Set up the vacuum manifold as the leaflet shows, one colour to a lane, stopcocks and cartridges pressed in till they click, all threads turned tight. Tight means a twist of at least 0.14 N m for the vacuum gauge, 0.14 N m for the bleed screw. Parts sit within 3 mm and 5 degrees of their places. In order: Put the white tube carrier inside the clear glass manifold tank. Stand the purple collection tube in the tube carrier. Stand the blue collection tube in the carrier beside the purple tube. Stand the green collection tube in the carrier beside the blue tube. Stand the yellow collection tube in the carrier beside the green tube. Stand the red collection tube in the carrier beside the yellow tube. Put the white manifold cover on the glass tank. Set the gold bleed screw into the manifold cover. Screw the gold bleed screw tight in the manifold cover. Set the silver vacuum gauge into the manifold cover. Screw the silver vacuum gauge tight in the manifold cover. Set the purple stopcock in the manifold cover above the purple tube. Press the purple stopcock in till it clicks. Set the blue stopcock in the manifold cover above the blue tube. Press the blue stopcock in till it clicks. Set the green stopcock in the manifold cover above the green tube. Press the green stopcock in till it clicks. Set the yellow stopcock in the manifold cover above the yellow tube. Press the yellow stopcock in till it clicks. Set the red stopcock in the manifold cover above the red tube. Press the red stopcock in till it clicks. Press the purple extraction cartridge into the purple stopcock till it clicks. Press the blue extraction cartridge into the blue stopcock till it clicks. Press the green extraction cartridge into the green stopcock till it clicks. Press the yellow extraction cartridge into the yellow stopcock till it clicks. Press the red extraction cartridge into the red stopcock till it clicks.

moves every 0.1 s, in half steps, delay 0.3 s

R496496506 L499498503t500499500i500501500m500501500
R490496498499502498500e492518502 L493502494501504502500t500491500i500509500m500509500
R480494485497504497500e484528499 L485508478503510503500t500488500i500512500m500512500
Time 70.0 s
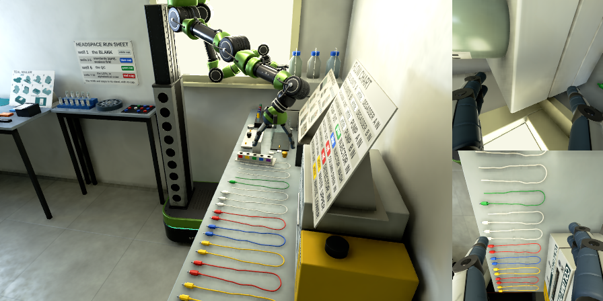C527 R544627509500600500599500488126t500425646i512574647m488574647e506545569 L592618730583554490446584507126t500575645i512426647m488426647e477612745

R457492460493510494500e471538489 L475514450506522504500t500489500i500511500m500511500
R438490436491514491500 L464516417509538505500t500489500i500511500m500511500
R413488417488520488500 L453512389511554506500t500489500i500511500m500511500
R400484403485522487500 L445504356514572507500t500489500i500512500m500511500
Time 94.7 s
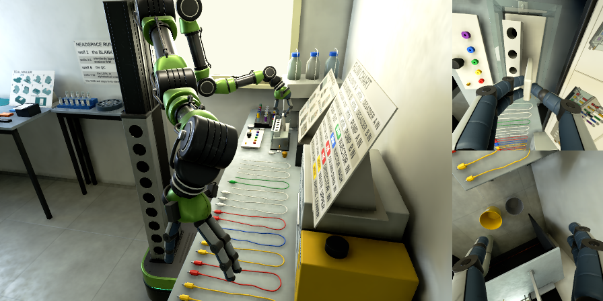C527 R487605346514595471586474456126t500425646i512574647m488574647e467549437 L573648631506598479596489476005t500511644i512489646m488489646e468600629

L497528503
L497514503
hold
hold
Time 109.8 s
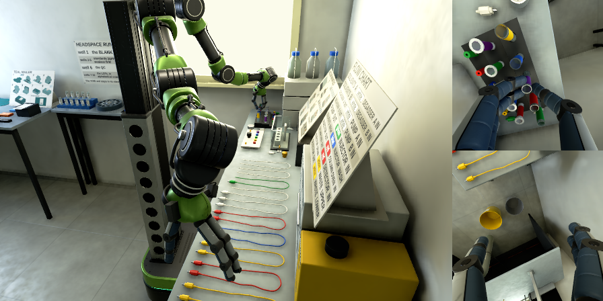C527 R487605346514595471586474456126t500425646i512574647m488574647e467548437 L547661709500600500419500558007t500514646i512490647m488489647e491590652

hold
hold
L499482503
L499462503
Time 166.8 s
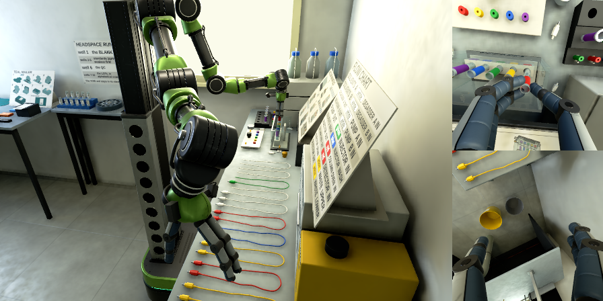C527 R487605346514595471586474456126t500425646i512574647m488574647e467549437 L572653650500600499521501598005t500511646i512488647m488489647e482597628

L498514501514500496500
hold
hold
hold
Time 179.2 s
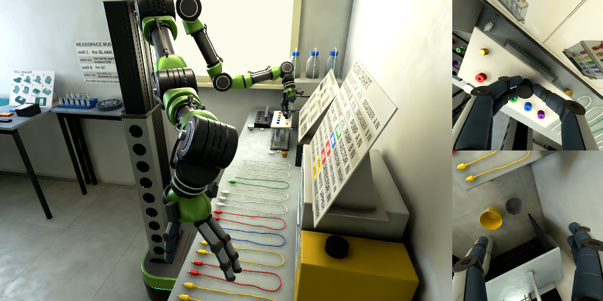C527 R487605346514595471586474456126t500425646i512574647m488574647e467549437 L579644629496600506533508406015t500515643i512484645m488480646e490594631

L493504499499500503500
L498508501500500504500
L502512504499500507500
L503514505499500507500
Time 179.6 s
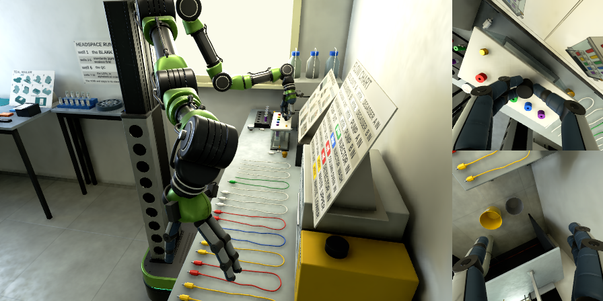C527 R487605346514595471586474456126t500425646i512574647m488574647e467549437 L578646628495600507533508406015t500515643i512484645m488480646e489594631

hold
hold
hold
hold
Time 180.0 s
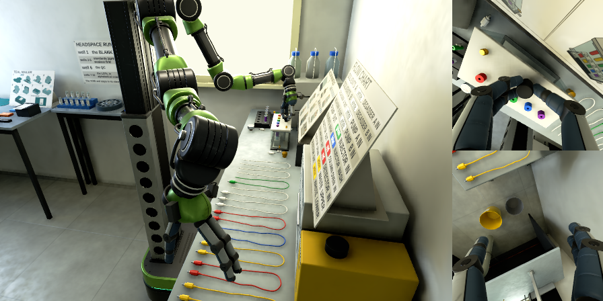C527 R487605346514595471586474456126t500425646i512574647m488574647e467549437 L579648628492599506533508406015t500515643i512484645m488480646e491593631

hold
L497502503t500481491i500517493m500522491
Lt500501500i500501500m500501500
Lt500501500i500499500m500499500
Lt500502500i500497500m500497500
L498504501t500502500i500497500m500496500
Lt500507500i500492500m500493499
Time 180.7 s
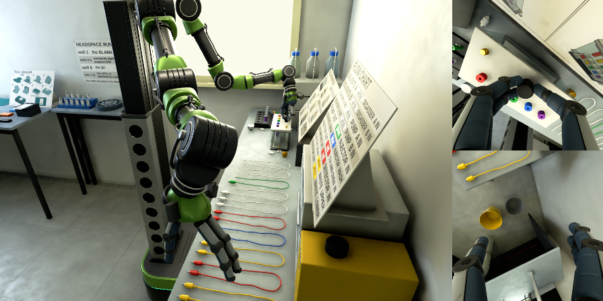C527 R487605346514595471586474456126t500425646i512574647m488574647e467549437 L579648629492599506533508406018t500517644i512483646m488480647e492593631

Lt500510501i500491501m500494500
Lm500497500
Lt500505501i500497500
Li500499500
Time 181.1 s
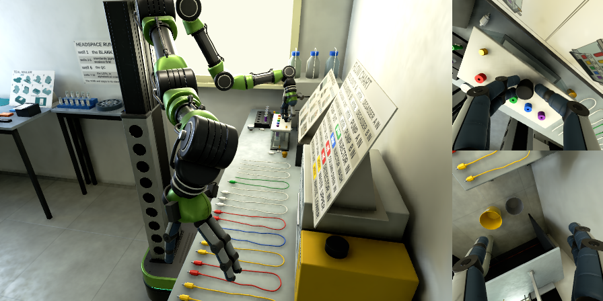C527 R487605346514595471586474456126t500425646i512574647m488574647e467549437 L579649629491599506533509406031t500523644i512476646m488473646e492593631

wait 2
L500480504500502500500t500502500i500498500m500498500
L499458503500508500500
L496424495500524500500
L492400484501544497500
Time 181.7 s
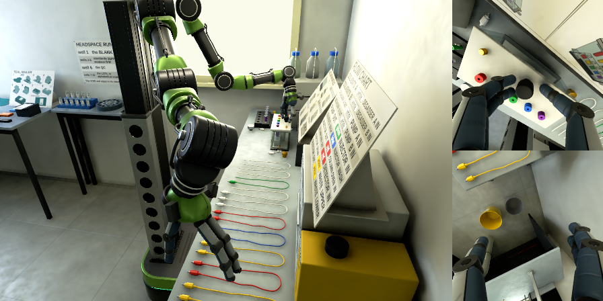C527 R487605346514595471586474456126t500425646i512574647m488574647e467549437 L579648629491599506533509406038t500528645i512473646m488473646e492593631

L495384469502558486500
L496380458503566472500
L499386450503564454500
L496392449505558445500
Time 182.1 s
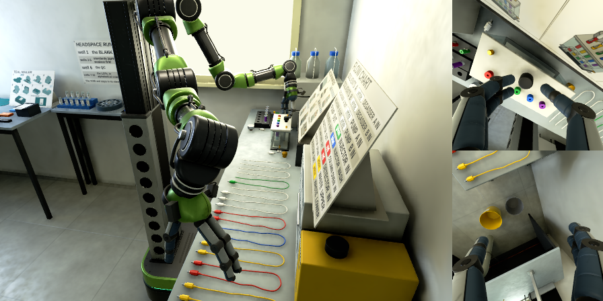C527 R487605346514595471586474456126t500425646i512574647m488574647e467549437 L578637627493599508519509402042t500530645i512471646m488471646e494592631

L493402452507554439500
L490410459513554437500
L488428464519556441500
L487444471528558445500
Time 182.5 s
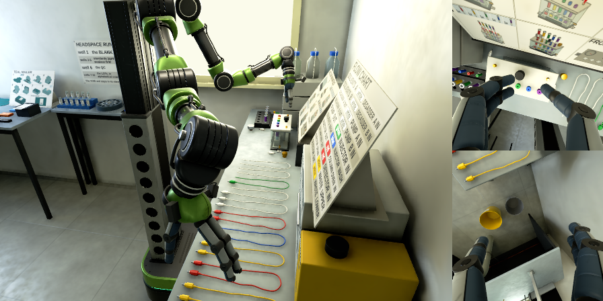C527 R487605346514595471586474456126t500425646i512574647m488574647e467549437 L579621620516598509490510401042t500530645i512471646m488471646e491594629

L486462475535558451500
L487474482541560455500
L487484486545560459500
L489488490548560465500
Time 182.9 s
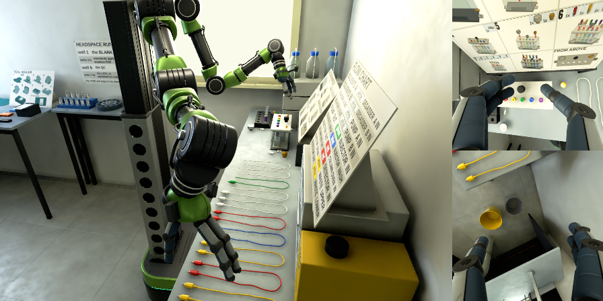C527 R487605346514595471586474456126t500425646i512574647m488574647e467549437 L579608614550587508467527410042t500530645i512471646m488471646e481597626

L488494492552560469500
L489496494554560473500
L491498495555562477500
L492500497555562481500
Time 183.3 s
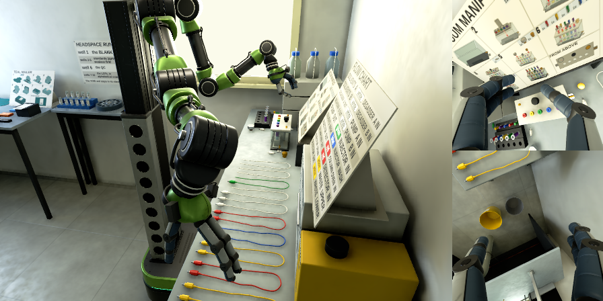C527 R487605346514595471586474456126t500425646i512574647m488574647e467549437 L577604610572569506449559438042t500530645i512471646m488471646e471599625

L494500496557562485500
L493500494559562488500
L495498494558562491500
L497496493559562495500
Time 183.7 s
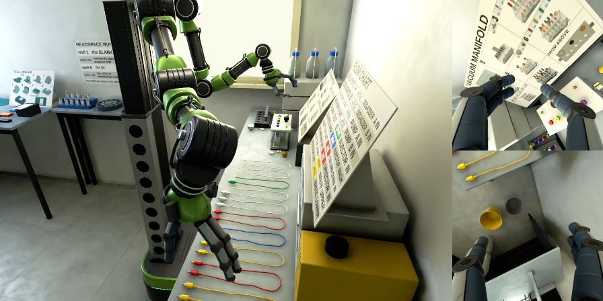C527 R487605346514595471586474456126t500425646i512574647m488574647e467549437 L577604609581558499443579478042t500530645i512471646m488471646e467600625

L498496492558562497500
L498494492559562499500
L498494492559562504500
L498496492559562508500
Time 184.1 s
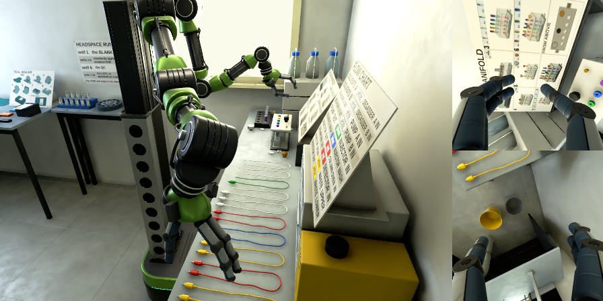C527 R487605346514595471586474456126t500425646i512574647m488574647e467549437 L576603608582556490447581524042t500530645i512471646m488471646e466600624

L500498491559560513500
L501502488558560515500
L501508484558560520500
L500516480556560525500
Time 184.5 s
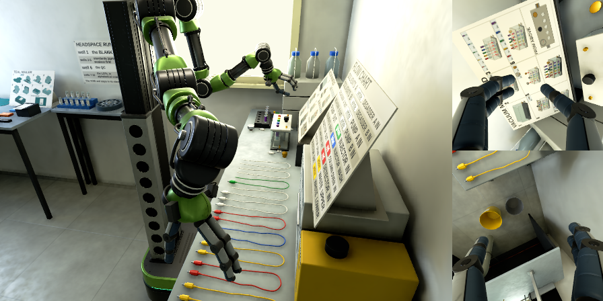C527 R487605346514595471586474456126t500425646i512574647m488574647e467549437 L576603606575563482460566564042t500530645i512471646m488471646e469599623

L498532477551558534500
L498550472547556540500
L496580467541554550500
L491606462537550556500
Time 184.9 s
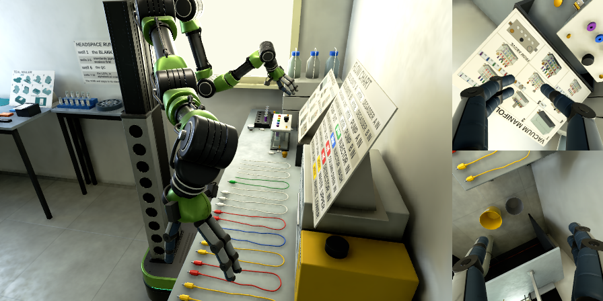C527 R487605346514595471586474456126t500425646i512574647m488574647e467549437 L576605603561577481480538591042t500530645i512471646m488471646e475598620

L485628458531546563500
L480642456529542564500
L479650455528548551500
L482656456525558535500
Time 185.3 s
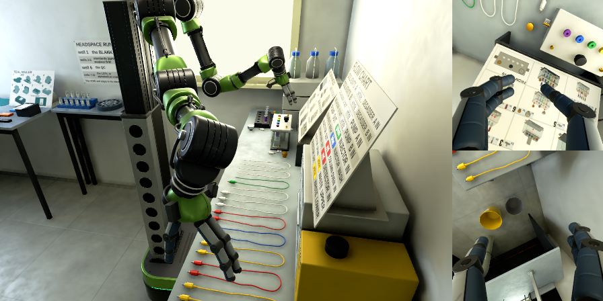C527 R487605346514595471586474456126t500425646i512574647m488574647e467549437 L576616598536592485499516599042t500530645i512471646m488471646e481596617

L484654450517570518500
L485650448512574508500
L490636465505564502500
L496620486502548499500
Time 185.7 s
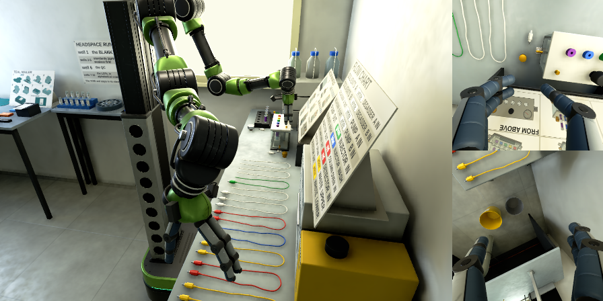C527 R487605346513595471586474456126t500425646i512574647m488574647e467549437 L573639591504600496522503597042t500530645i512471646m488471646e488593612

L501592506499528498500
L500564515497514497500
L500540513
L496526511
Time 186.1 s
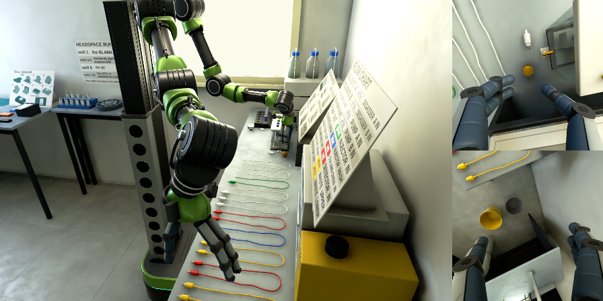C527 R487605346514595471586474456126t500425646i512574647m488574647e467549437 L571664585499600501557499582042t500530645i512471646m488471646e486594610

hold
hold
hold
hold
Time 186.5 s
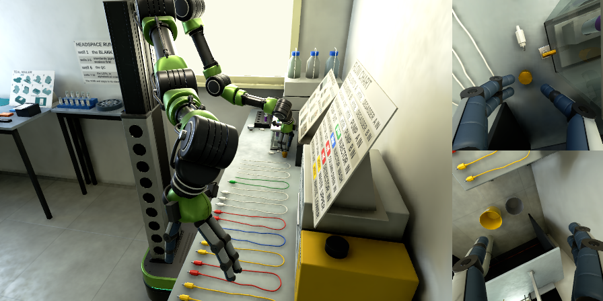C527 R487605346514595471586474456126t500425646i512574647m488574647e467549437 L571671586500600500561500580042t500530645i512471646m488471646e486594611

hold
hold
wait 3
L496510500
L494522501
